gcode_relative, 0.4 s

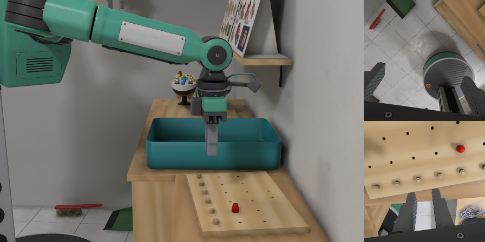R 227 -785 130, 0 1 -100, -48 -88 -1, 23. L 552 371 438, 0 0 -100, 0 -100 0, 110. Base. Camera -349 -1546 431, 53 81 -24, 84 -55 0

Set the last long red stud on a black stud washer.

T1 G91 G1 X-7.3 Y-82.5 Z-50.3 A0.5 B0.0 C4.6 S22.5
T2 G91 G1 X0.0 Y-0.7 Z0.2
